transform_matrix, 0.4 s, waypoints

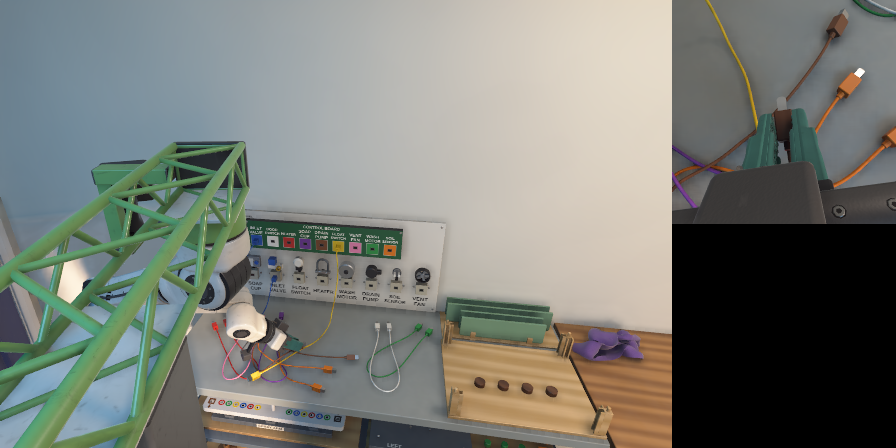R 599 -130 82, 40 -60 -70, -82 -57 3, 15. Base. Camera -387 -212 930, 91 -4 -42, -4 -100 0
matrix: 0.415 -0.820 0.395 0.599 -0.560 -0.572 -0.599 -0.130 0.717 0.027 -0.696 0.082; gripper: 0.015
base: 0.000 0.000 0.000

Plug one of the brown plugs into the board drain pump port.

matrix: 0.591 -0.717 0.369 0.640 -0.208 -0.577 -0.790 -0.130 0.779 0.390 -0.490 0.165; gripper: 0.000
